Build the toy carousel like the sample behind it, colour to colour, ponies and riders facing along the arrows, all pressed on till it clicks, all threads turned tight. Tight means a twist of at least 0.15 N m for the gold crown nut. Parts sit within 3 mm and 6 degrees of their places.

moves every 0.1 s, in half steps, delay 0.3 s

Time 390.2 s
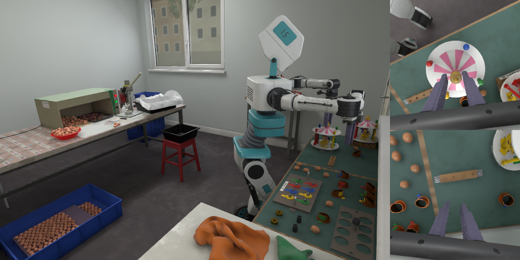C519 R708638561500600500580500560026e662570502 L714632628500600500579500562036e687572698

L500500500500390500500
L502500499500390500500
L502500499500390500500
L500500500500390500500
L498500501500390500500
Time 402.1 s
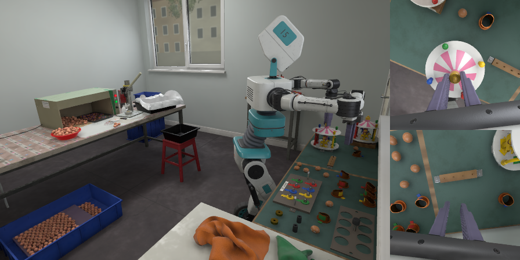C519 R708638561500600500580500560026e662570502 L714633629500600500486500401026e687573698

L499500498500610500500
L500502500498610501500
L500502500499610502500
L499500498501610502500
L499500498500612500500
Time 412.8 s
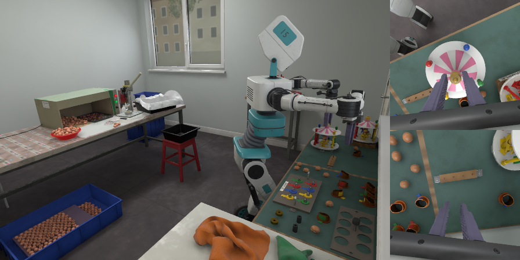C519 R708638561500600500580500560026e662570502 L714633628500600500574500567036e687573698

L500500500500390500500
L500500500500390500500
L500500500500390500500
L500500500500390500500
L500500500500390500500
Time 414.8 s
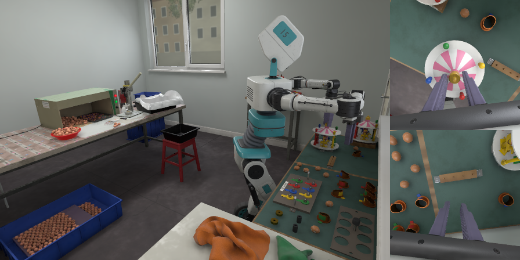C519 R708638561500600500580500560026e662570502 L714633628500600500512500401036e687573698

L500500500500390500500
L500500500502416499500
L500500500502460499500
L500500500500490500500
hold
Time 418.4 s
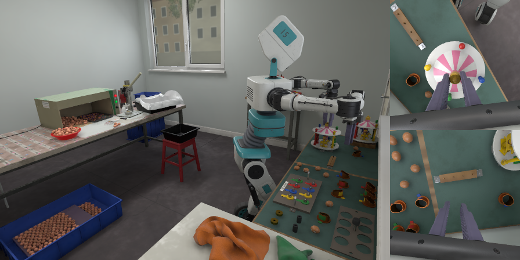C519 R708638561500600500580500560026e662570502 L714633628501600500459500591027e687573698

L499500498500614500500
L499500498500614500500
L499500498500590500500
L499500498500544500500
L499500498500514500500
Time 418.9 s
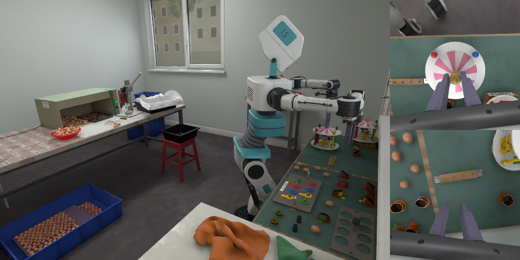C519 R708638561500600500580500560026e662570502 L714633629500600500558500582027e687573698

hold
hold
L500500500498502501513
hold
hold
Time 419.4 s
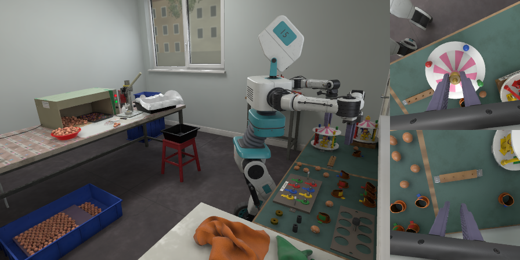C519 R708638561500600500580500560026e662570502 L714633628500600501579500562026e687572698

hold
hold
hold
hold
hold
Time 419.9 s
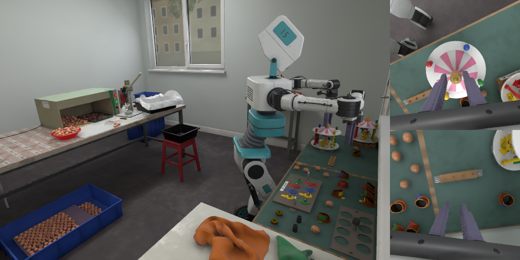C519 R708638561500600500580500560026e661570502 L714633628500600500579500561039e687573698

L500480500
L498456501
L485432504
L467426514
L437462527
L413510538
L400536542
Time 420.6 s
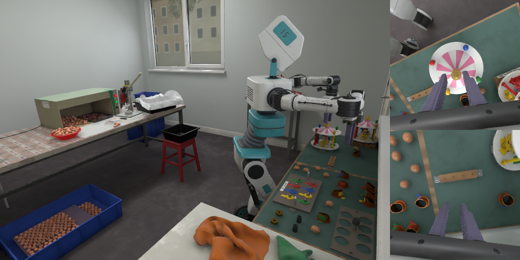C519 R708638561500600500580500560026e662570502 L712625629500600500579500561039e687568699

L398540542
L401540539
L409538537e479514542
L429530529
L452520520
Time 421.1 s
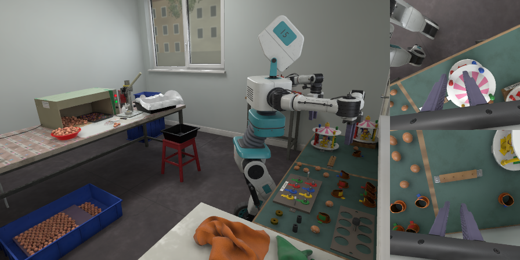C519 R708638561500600500580500560026e661570502 L690625639501600500579500561039e683570713

L474510510501500502500
hold
hold
hold
hold
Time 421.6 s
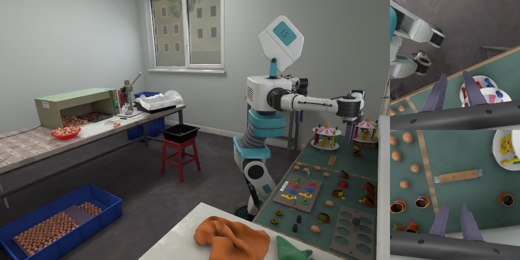C519 R708638561500600500580500560026e661570502 L674631646501600500579500561039e679572720

hold
L502500499
hold
hold
hold
hold
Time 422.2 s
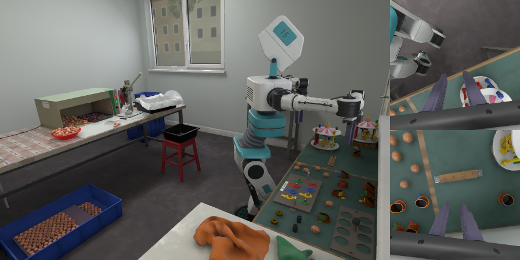C519 R708638561500600500580500560026e662570502 L674631646500600500579500561039e679572720

hold
hold
hold
hold
hold
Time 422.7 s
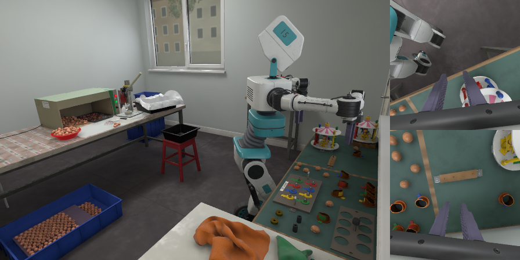C519 R708638561500600500580500560026e662570502 L674631646500600500579500561039e679572720

hold
hold
hold
hold
hold
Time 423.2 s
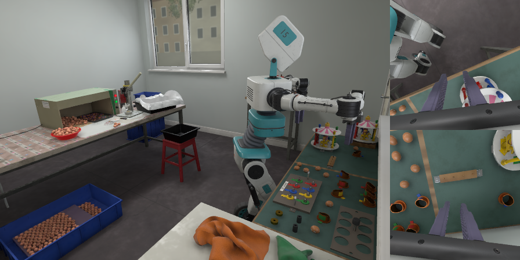C519 R708638561500600500580500560026e662570502 L674631646500600500579500561039e679572720

done
